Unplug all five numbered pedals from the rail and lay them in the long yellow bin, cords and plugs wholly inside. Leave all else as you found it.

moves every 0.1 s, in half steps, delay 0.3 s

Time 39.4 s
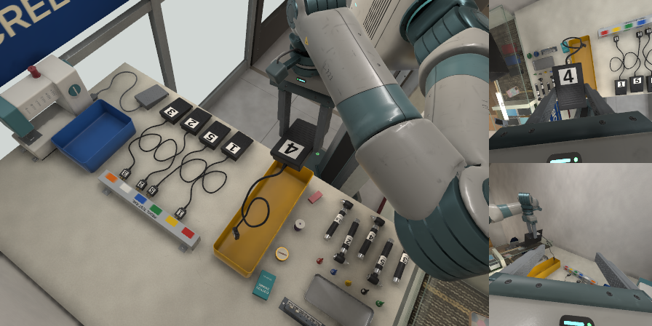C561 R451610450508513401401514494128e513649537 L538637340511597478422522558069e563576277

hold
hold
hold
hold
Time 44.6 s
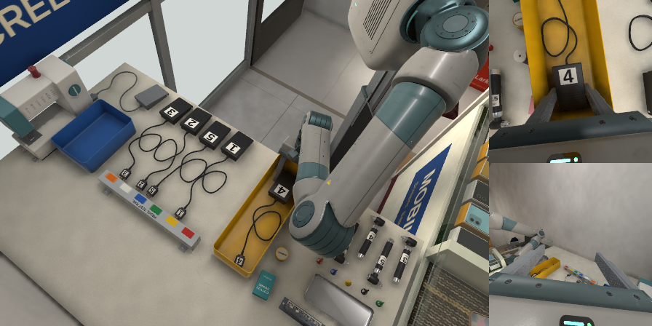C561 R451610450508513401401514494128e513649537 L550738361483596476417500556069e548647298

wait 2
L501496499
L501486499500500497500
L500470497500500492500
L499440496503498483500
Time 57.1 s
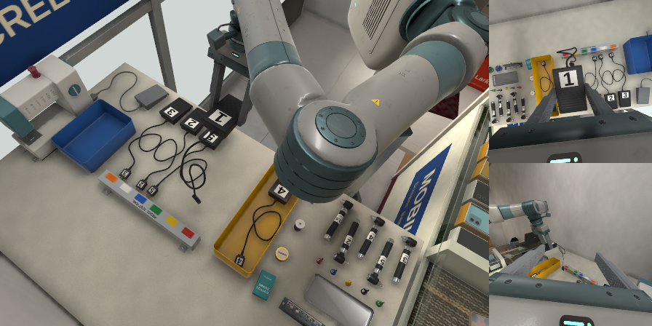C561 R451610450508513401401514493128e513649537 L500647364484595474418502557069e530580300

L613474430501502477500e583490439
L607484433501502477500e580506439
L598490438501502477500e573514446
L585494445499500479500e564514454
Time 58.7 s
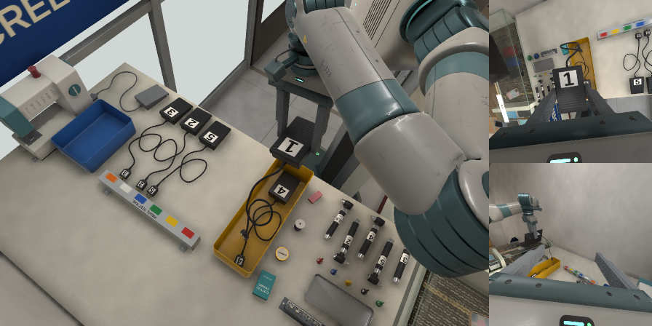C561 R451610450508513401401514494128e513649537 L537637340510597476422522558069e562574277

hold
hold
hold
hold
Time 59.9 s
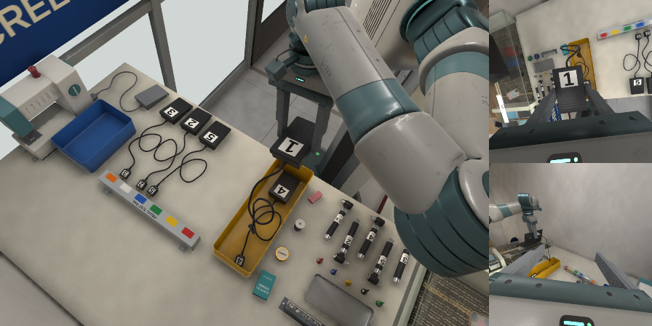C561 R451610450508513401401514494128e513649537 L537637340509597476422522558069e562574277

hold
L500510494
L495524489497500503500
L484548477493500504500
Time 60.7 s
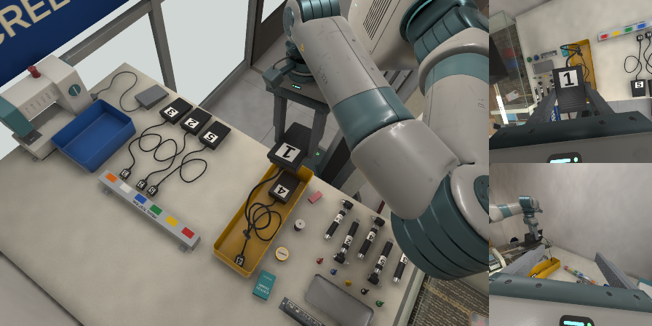C561 R451610450508513401401514494128e513649537 L536642338508596474422523558069e562576277

L455594479484500512500e463544513
L480608505490500507500e453550520
L505616528496502501500e447562525
L532614555503502494500e442564529
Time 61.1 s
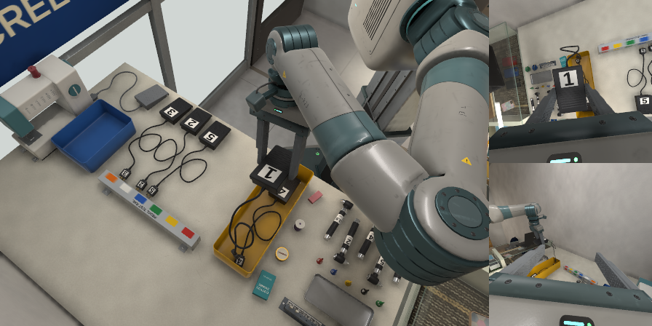C561 R451610450508514401401514494128e513649537 L527654331503594465420523556069e560583277

L554608575510502488500e439564535
L569600591515500484500e438566542
L579594599518500481500e439568546
L579594596518500484500e448574541
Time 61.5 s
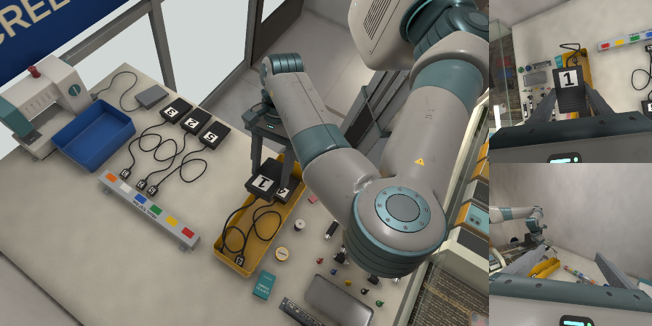C561 R451611450508513401401514494128e513649537 L527672335503593463420524555069e552591280

L574598587517500486500e459582538
L563606567516498496500e479586528
L549614547513498505500
L536618527509498516500
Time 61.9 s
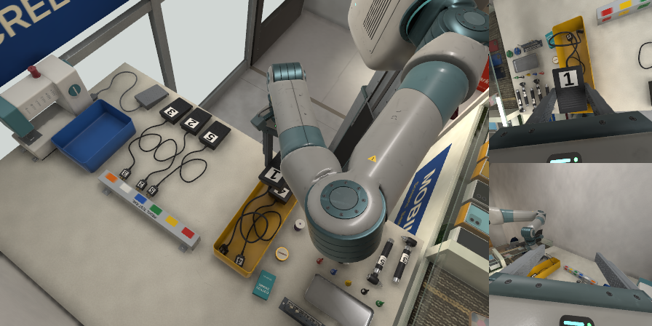C561 R451610450508513401401514494128e513649537 L538688350511595471423527558069e543602287

L525618512506498524500
L514614500502496534500
L506608492497496541500
L491592476494498541500
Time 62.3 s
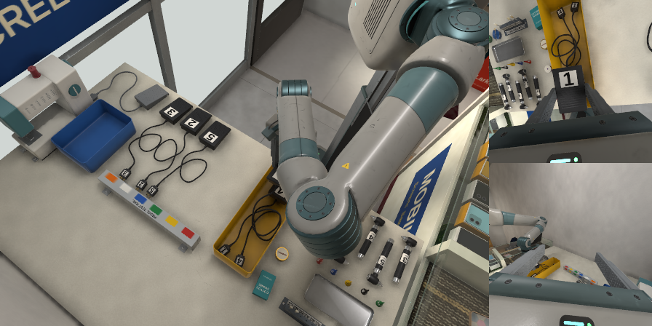C561 R451610450508513401401514494128e513649537 L545706357509597477422521558069e540616291

L476574460493498537500
L460548439494498525500
L449526425
L443510413
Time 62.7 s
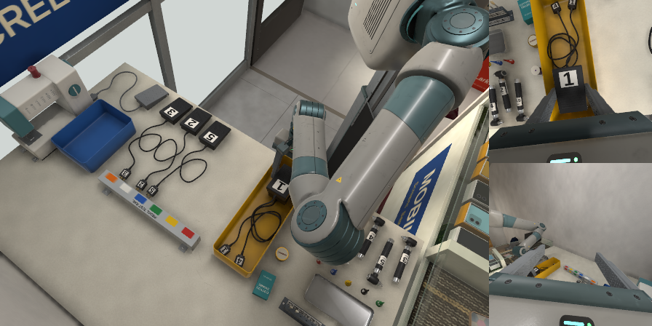C561 R451610450508513401401514494128e513649537 L545723355490597476418506557069e546631291

L442504412500500503500
L447516420
L455530435e526474475
L472540458e509494492
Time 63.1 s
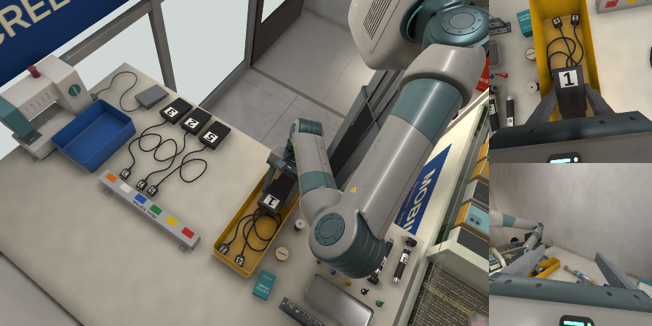C561 R451610450508513401401514494128e513649537 L538728344483595474417501556069e553630286

L485540478e497506503
L496530490
hold
hold
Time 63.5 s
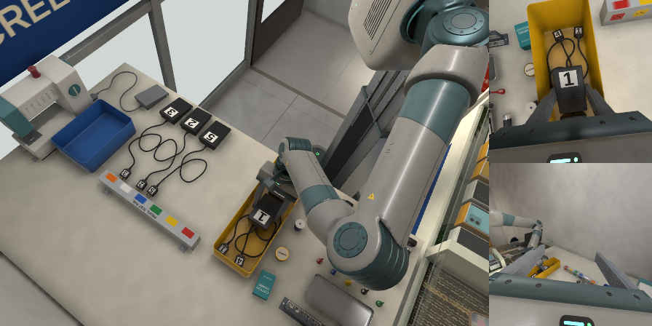C561 R451610450508513401401514494128e513649537 L531732334482595474417500556069e559625281

hold
L501498501
hold
hold
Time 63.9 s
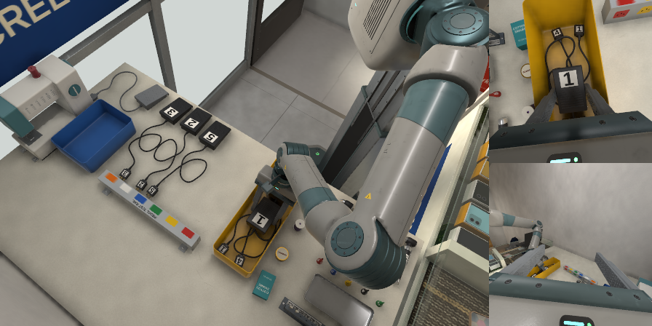C561 R451610450508513401401514494128e513649537 L530736333482595474417500556069e558626281

hold
hold
L501498504
hold
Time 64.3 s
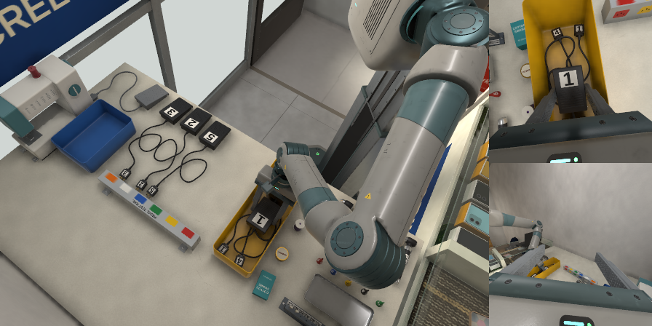C561 R451610450508513401401514494128e513649537 L530736334482595474417500556069e558626281

hold
hold
hold
L503498500500500500512
hold
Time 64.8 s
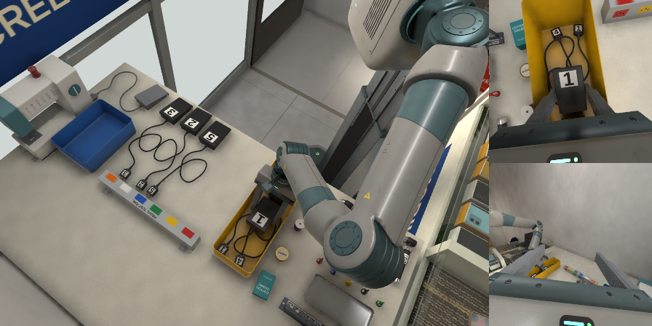C561 R451610450508513401401514494128e513649537 L530736334482595474417500556069e558626282

hold
hold
L501492499
L501478499
L501452501
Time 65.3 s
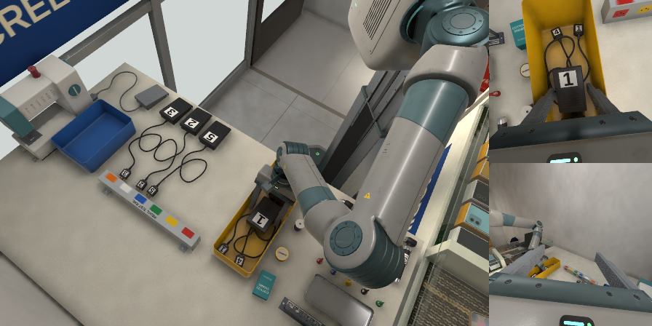C561 R451610450508513401401514494128e513649537 L530736334482595474417500556081e558626282

L501420501
L498394507
L494374514
L482382539501500499500e470444503
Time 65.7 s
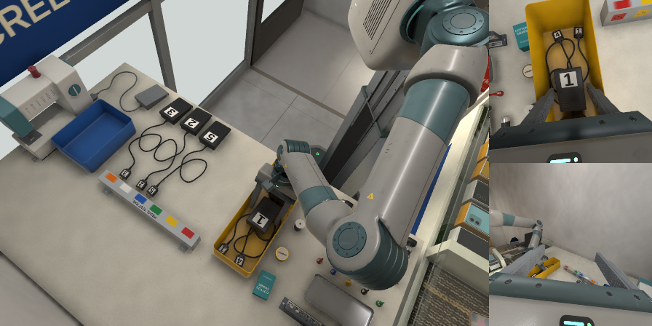C561 R451610450508513401401514494128e513649537 L530732334482595474417500556081e558625281

L464410570503500497500e428462534
L446446600504500496500
L434478619506500495500
L429500629
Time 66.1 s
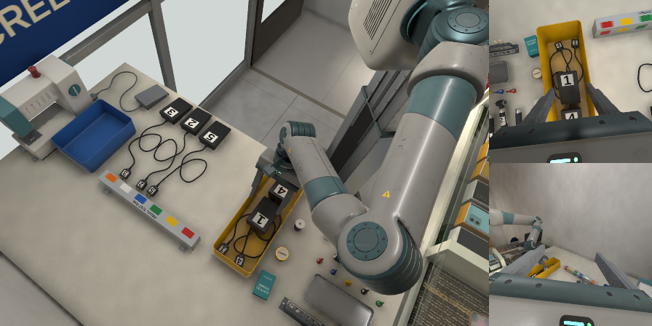C561 R452610450508513401401514494128e513649537 L529714337482595475417500556081e559617278

L429512632
L429518632
L431524631e397530624
L429528629
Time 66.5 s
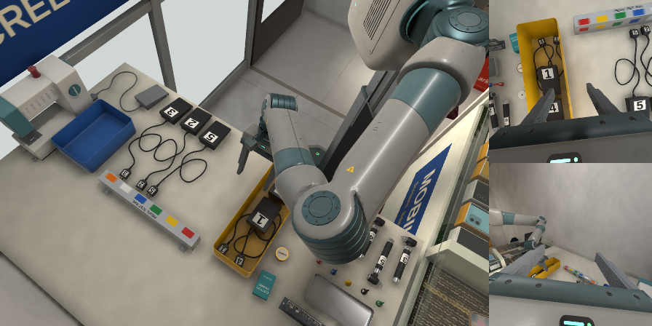C561 R451611450508513401401514494128e513649537 L518710354485596477417500556081e542616289

L428530628
L428532628499500501500
L428534628
L431532625
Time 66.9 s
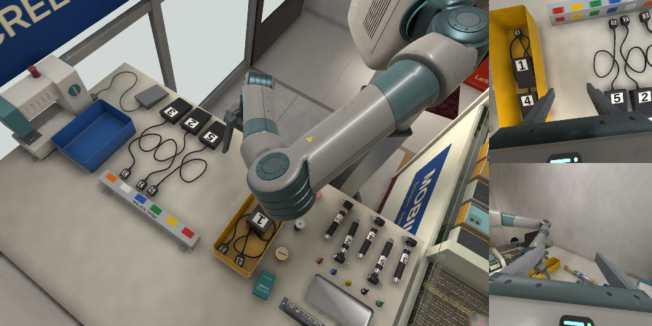C561 R451610450508513401401514494128e513649537 L506714374485596477417501556081e525621308

L434530617500500503500
L444524599
L458518575
L473512547500500503500
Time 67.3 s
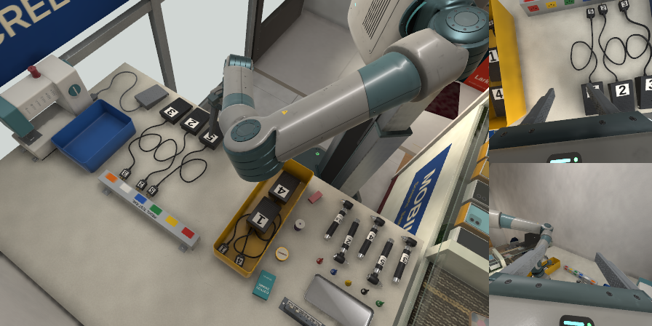C561 R451611450508513401401514494128e513649537 L495720394485596476417501556081e514626328

L486506524
hold
hold
hold
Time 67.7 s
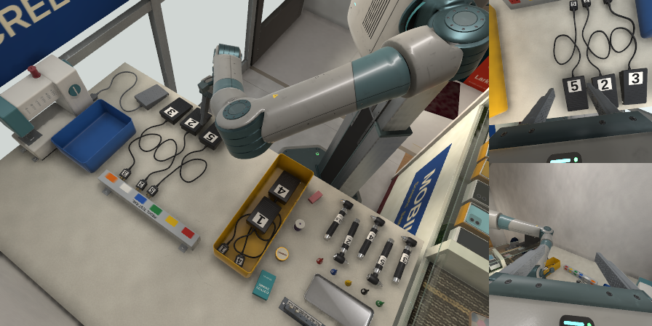C561 R451610451508513401401514494128e513649537 L488723406485596475417501556081e510630342

hold
hold
hold
L503498497
L504498496
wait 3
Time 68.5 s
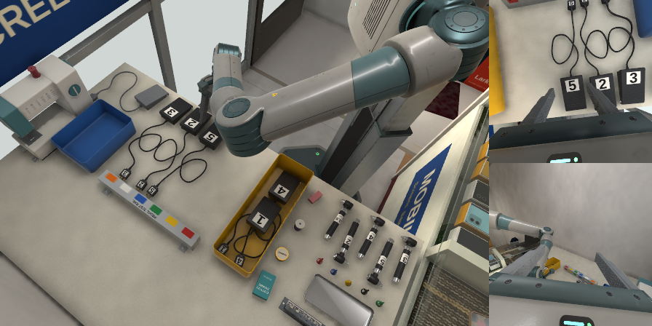C561 R451610451508513401401514494128e513649537 L487723407484596476417501556081e510630344

hold
L504506504
L507518510501500501504
L509538519
L512554524501498501500
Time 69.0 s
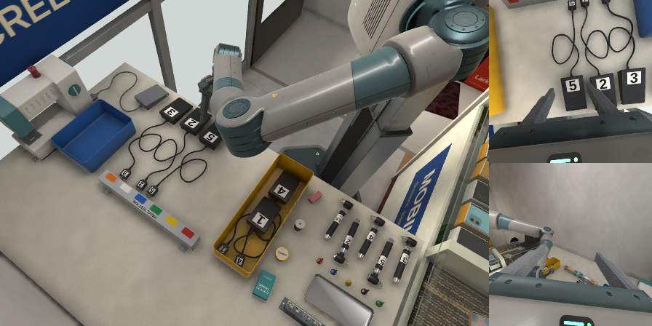C561 R451610451508513401401514493128e513649537 L487723406484596476417501556081e510630344

L511564520e506538536
L505564511e508536529
L504554504
L503542500
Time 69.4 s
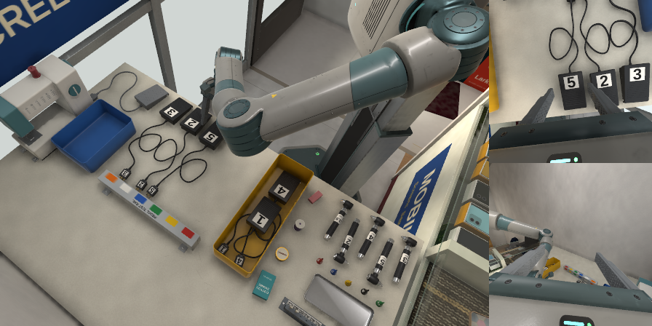C561 R451610450508513401401514494128e513649537 L488729409484596476417500555085e510634346

L501526499
L501516499
hold
hold
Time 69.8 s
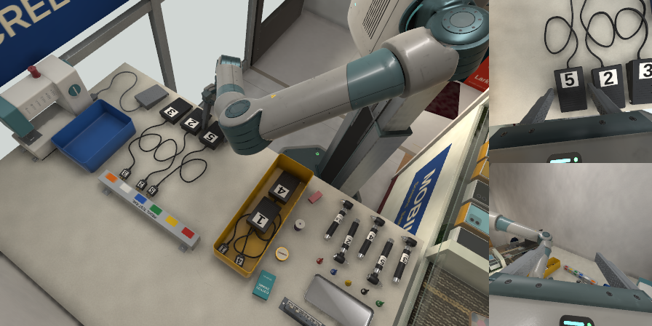C561 R451611451508513401401514494128e513649537 L489738411484596476417500555085e512639350

hold
L503498497500500500460
L503498497500500500460
L503498497500500500460
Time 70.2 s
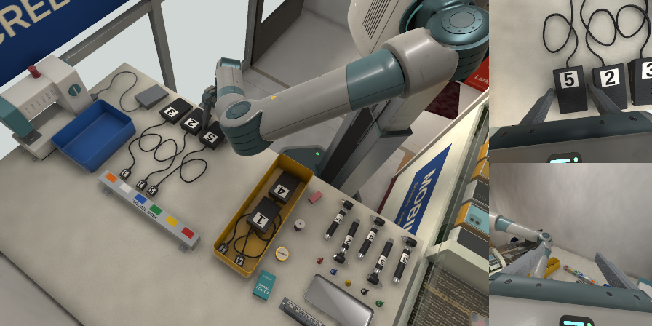C561 R451610451508513401401514494128e513649537 L489739411484596476417500555085e512640350

L501498499499500501490
L501496499499500501490
L501486499500500500490
L501472499
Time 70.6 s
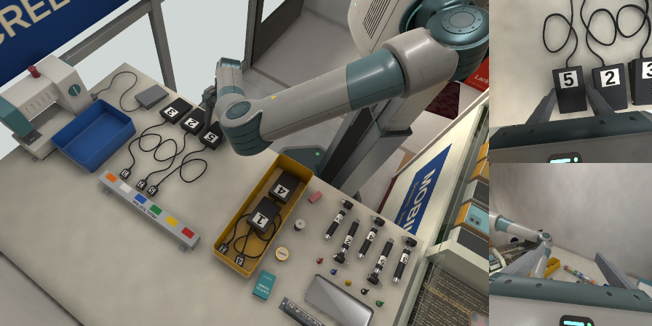C561 R451610451508513401401514494128e513649537 L489739411484596476417500555069e512640350

L497444494
L493418487500502500500
L485392478
L477376470
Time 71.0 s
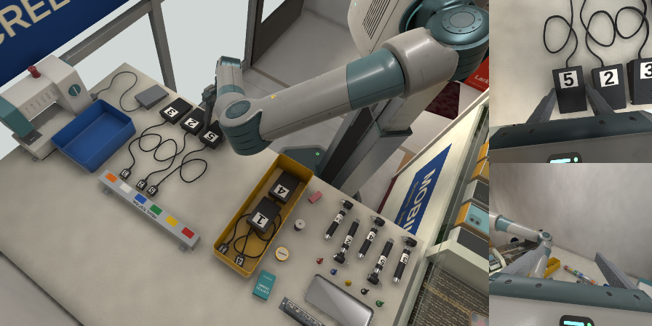C561 R451611451508513401401514493128e513649537 L489737411484596476417500555069e512639350

L467370459500502500500
L459368451
L454370445e493406446
L451370442
